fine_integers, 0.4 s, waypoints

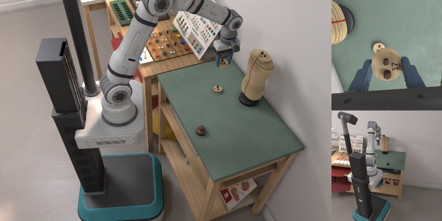R 550 166 243, 0 0 -100, -97 -25 0, 47. Base. Camera 183 -897 1156, 6 65 -76, 100 -8 1
54987,16608,24337,24848,-19209,-55,4677,0,0,0

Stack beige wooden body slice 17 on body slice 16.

66831,14980,33535,25149,-18822,-11,3610,1,1,3
